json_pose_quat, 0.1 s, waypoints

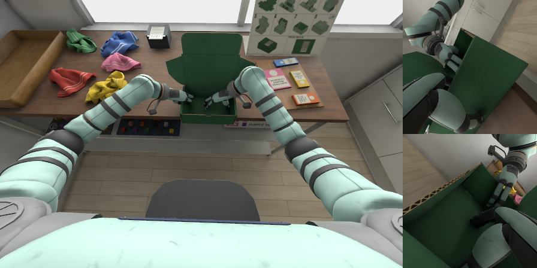R 517 -58 773, 1 3 -100, 6 100 3, 81, tips 13 -9 102, 18 89 104, 3 91 105. L 536 89 785, 32 -17 -93, -6 98 -20, 21, tips 13 -25 103, 17 -59 105, 3 -60 105. Base. Head 2 55. Camera 152 2 1294, 41 2 -91, 3 -100 -1
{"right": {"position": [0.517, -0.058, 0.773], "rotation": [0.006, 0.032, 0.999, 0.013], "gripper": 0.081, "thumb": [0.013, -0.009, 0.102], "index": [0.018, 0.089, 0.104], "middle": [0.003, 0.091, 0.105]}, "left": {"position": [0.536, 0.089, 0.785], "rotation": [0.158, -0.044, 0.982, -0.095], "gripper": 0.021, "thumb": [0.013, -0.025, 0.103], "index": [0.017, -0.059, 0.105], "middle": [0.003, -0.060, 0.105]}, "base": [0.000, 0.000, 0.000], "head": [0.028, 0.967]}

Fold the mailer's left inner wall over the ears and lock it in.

{"right": {"position": [0.516, -0.059, 0.761], "rotation": [0.007, 0.022, 1.000, 0.001], "gripper": 0.071, "thumb": [0.011, -0.006, 0.103], "middle": [0.006, 0.076, 0.107]}, "left": {"position": [0.538, 0.085, 0.786], "rotation": [0.131, -0.049, 0.988, -0.069], "gripper": 0.015, "thumb": [0.013, -0.026, 0.104], "index": [0.018, -0.059, 0.105], "middle": [0.003, -0.061, 0.105]}, "base": [-0.001, 0.000, 0.000], "head": [0.019, 0.958]}
